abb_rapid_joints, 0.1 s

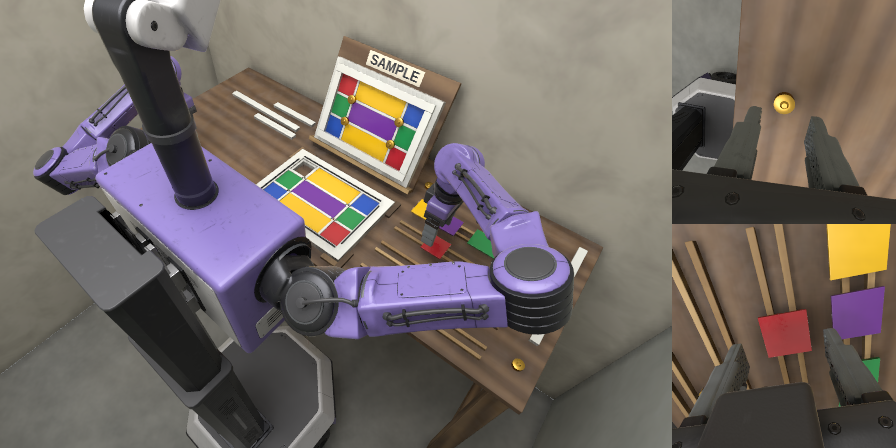R joints 131 56 44 114 -49 -86 -19, 460 -259 71, 0 0 -100, 100 2 0, 71. L joints 133 129 62 133 -44 -148 -20, 274 474 65, 0 0 -100, 100 3 0, 41. Torso joints 696. Base. Camera -131 -449 819, 47 40 -79, 65 -76 0
T_ROB_R: MoveAbsJ [130.8,56.1,44.3,114.3,-48.7,-86.1,-19.4], vmax, fine, tool0;
T_ROB_R: g_MoveTo 71.4;
T_ROB_L: MoveAbsJ [133.3,129.0,62.0,133.1,-43.6,-148.5,-20.1], vmax, fine, tool0;
T_ROB_L: g_MoveTo 41.4;
Set_torso [695.8];
Set_base [0.0,0.0,0.0];

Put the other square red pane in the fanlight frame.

T_ROB_R: MoveAbsJ [130.3,56.0,44.1,114.3,-49.4,-85.5,-19.5], vmax, fine, tool0;
Set_base [0.1,0.0,0.0];
